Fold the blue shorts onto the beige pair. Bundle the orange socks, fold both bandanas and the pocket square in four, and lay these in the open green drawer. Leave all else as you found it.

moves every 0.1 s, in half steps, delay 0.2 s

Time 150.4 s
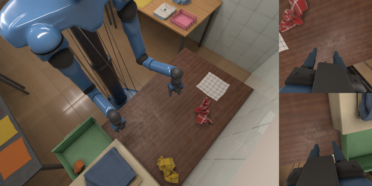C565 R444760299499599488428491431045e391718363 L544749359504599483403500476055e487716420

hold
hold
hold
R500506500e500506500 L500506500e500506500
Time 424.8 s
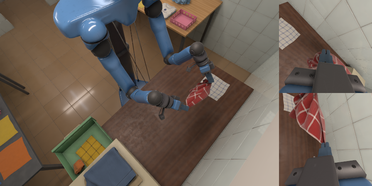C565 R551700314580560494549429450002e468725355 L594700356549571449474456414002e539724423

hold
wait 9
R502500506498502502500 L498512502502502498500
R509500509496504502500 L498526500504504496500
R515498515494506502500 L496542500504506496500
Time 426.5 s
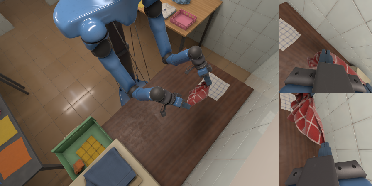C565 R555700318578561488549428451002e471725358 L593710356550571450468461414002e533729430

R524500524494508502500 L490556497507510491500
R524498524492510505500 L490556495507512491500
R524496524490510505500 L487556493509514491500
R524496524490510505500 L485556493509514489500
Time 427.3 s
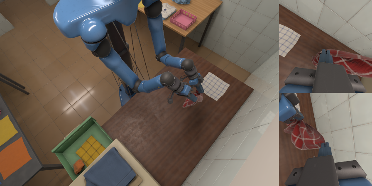C565 R566699328572563471547425453002e479724368 L588735353550571449449477417002e523736442

R524496526494508504500 L483552491507512491500
R519496521494506502500 L487544493508510493500
R513498515496506500500 L492530495504506496500
R507498508 L494514498
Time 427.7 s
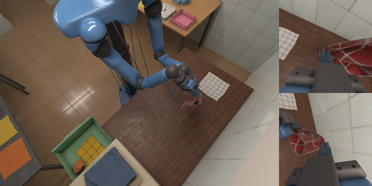C565 R571699334568563463546424454002e483723373 L584747351550570449440486421002e520738445

R502496502500500500500
hold
L500502500
L500502500502500500500
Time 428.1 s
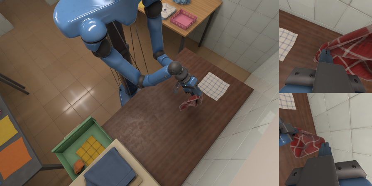C565 R573698335567563461545423454002e484722374 L583749351550570449439487422002e519738446

hold
hold
L500502502500500500522
L500502504502500502538
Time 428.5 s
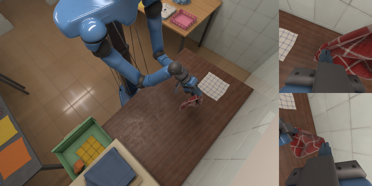C565 R573699335567563461545424454002e484722374 L583750351550570449439488422002e519738446

L501500508
L499496510
L495494514
L495490520
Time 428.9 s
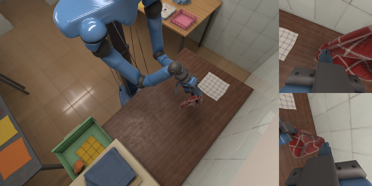C565 R573698335567563461545424454002e484722374 L583750352549571450439488422006e519738447

L492488531
L491486537
L494490525
hold
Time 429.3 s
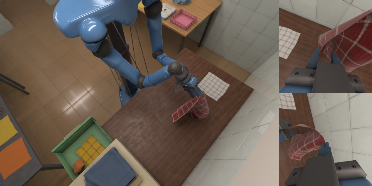C565 R573698335567563461545423454002e484722374 L582748357549571450439488422040e517739451

hold
hold
hold
hold
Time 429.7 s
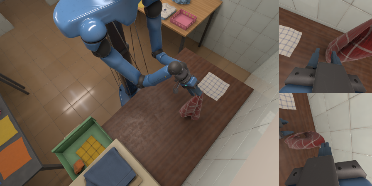C565 R572698335567563461545423454002e484722374 L581747359549571450439488422040e517739452

hold
hold
L497500514502504496500
L494502528503508492500
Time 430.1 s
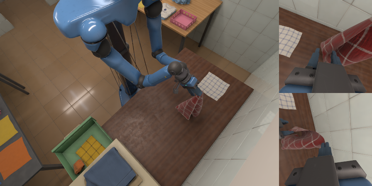C565 R572698335567563461545423454002e484722374 L581747359549571450439488422040e517739452

L489508545507514487500
L486514555509518483500
L484520555509520481500
L483526549509520479500
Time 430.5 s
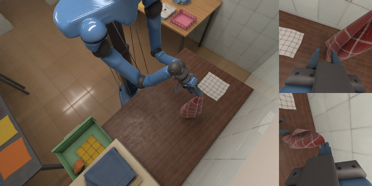C565 R573698335567563461545424454002e484722374 L580748366551570449432496427040e512741461

L487530537504520476500
L490530523500520474500
L489532517498518474500
L489538515498518474500
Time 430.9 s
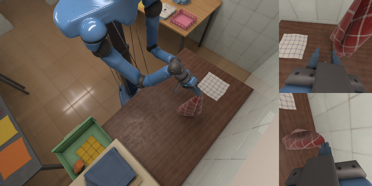C565 R572698335567563461545423454002e484722374 L577754376554563444422511438040e503740475

L491546515498520474500
L493546513496520474500
L495540508496516478500
L494528504499510486500
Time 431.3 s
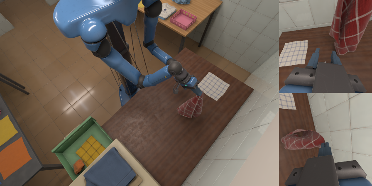C565 R572698335567563461545423454002e484722374 L575763379556551435418526450040e497738484

L498516502499504492500
L500504500
hold
hold
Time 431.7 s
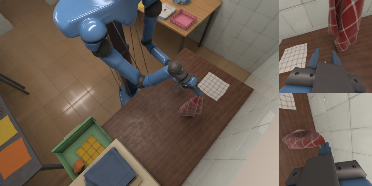C565 R573698335567563461545423454002e484722374 L574769380556545431417534455040e495738486

hold
hold
hold
hold
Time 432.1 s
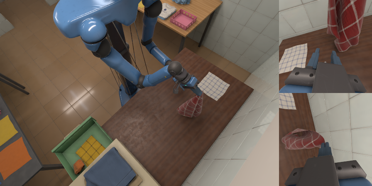C565 R572698335567563461545423454002e484722374 L574769380556545431417534455040e495738486

hold
hold
hold
hold
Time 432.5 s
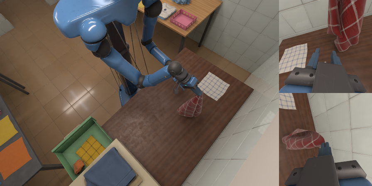C565 R573698335567563461545423454002e484722374 L574769380556545431417534455040e495738486

hold
hold
hold
hold
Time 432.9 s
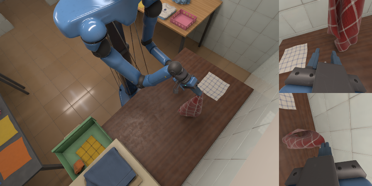C565 R572698335567563461545423454002e484722374 L574769380556545431417534455040e495738486

hold
hold
hold
hold
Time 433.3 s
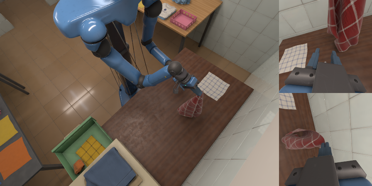C565 R572698335567563461545423454002e484722374 L574769380556545431417534455040e495738486

hold
hold
hold
hold
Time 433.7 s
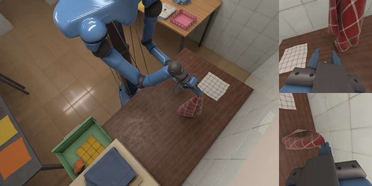C565 R573698335567563461545423454002e484722374 L574769380556545431417534455040e495738486

hold
hold
hold
hold
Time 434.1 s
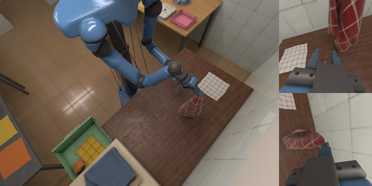C565 R572698335567563461545423454002e484722374 L574769380556545431417534455040e495738486

hold
hold
hold
hold
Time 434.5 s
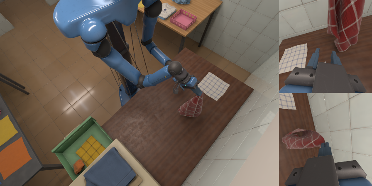C565 R572698335567563461545423454002e484722374 L574769380556545431417534455040e495738486

hold
hold
hold
hold
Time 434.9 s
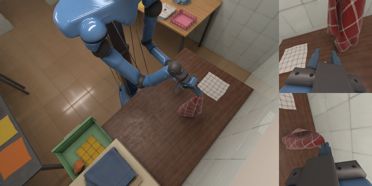C565 R572698335567563461545423454002e484722374 L574769380556545431417534455040e495738486

hold
hold
hold
hold
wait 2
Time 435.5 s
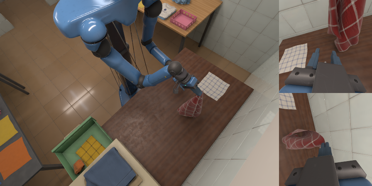C565 R572698335567563461545423454002e484722374 L574769380556545431417534455040e495738486

hold
hold
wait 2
L493500492496496500492
L487500483492492501500
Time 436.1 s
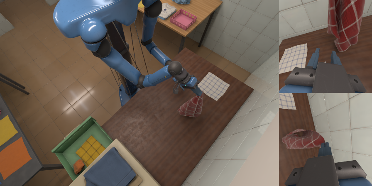C565 R572698335567563461545423454002e484722374 L574769380556545431417534455040e495738486

L480498473488486501500
L476498468486482501500
L471498464482480501500
L471498464480478499500
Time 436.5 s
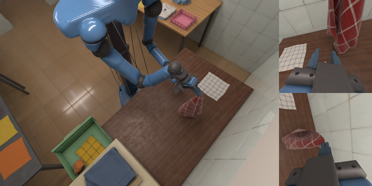C565 R572698335567563461545423454002e484722374 L571769376562541433421530446034e500738486

L475496464480476499500
L478496465480476499500
L480496469478476500500
L484498473478476502500
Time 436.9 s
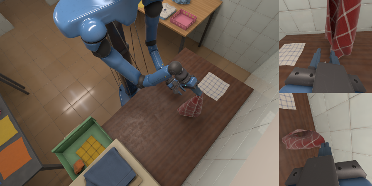C565 R573698335567563461545423454002e484722374 L565768368573531439432521430032e506740480

L488498477478476502500
L493498480480476499500
L499498484482478499500
L507500485482480501500
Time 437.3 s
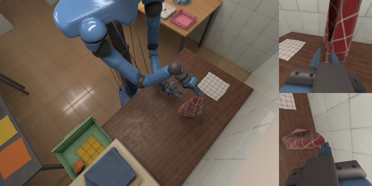C565 R572698335567563461545423454002e484722374 L562768362583522449446509416032e508741469

L521506481490488501500
L533510478
L533508486
L526506496
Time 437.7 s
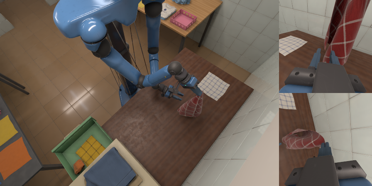C565 R572698335567563461545423454002e484722374 L565769358589517457456500410032e509741460

L514504501
L504500502
hold
R498500500
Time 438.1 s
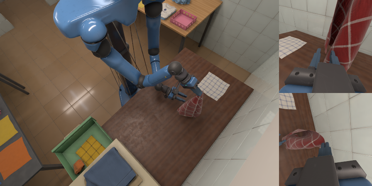C565 R573698335567563461545423454002e484722374 L569770357589518457456500410032e509741459

L500500500498500500490
L506500500498498500500
L514500501
L518502497
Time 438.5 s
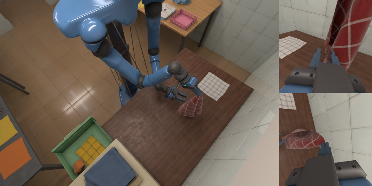C565 R572699335567563461545423454002e484722374 L569770357589517457456500410032e509741459

L516502495
L516502493
L517502491
L517502491
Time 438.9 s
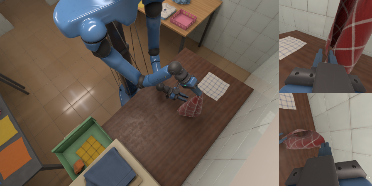C565 R572699335567563461545423454002e484722374 L573770356589517458457500410022e510740457

L516502493
L514502495
L510502495
hold
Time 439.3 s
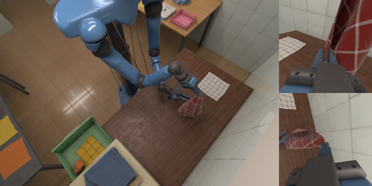C565 R572699335567563461545423454002e484722374 L577771354589517458457500410022e511740455

L502500500
hold
hold
hold
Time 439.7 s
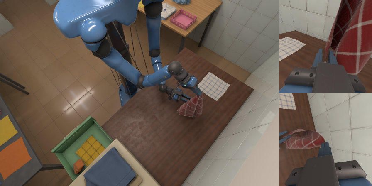C565 R572698335567563461545423454002e484722374 L578771354589517458457500410022e511740454

hold
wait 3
L500498502500500500488
L500498504500500500478
hold
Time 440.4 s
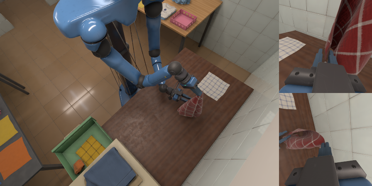C565 R572698335567563461545423454002e484722374 L578771354589517458457500410022e511740455

L500500504
hold
hold
hold
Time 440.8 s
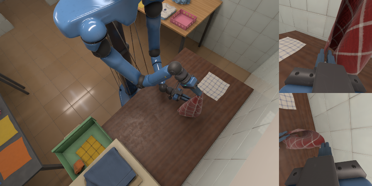C565 R572698335567563461545423454002e484722374 L578771355589517458457500410002e511740455

hold
hold
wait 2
L504494504506504500500
L509490509512508499500
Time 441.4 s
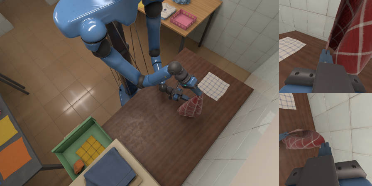C565 R572698335567563461545423454002e484722374 L578771355589517458457500410002e511740455

R498500498 L513484515518514499500
R498500496502498498500 L517478517524520498500
R496498494 L517474517526520496500
R491498493 L515472515526520496500
